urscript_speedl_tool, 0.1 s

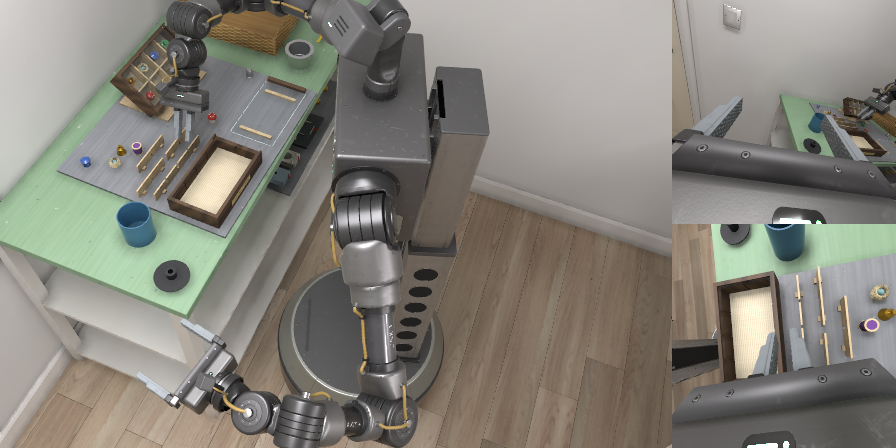R -333 1262 1123, -10 86 -51, -95 6 29, 18. L -258 1116 473, -83 7 55, 54 -7 84, 110. Base. Camera 1401, 4 83 56, 100 -4 0

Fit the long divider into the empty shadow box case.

speedl(in_tool([-0.073, 0.079, 0.149, -0.29, -0.37, 0.18]), a=5) # right
rq_move(213) # right
speedl(in_tool([0.000, 0.000, 0.000, 0.00, 0.00, 0.00]), a=5) # left
rq_move(0) # left
set_base([0.000, 0.000, 0.00])
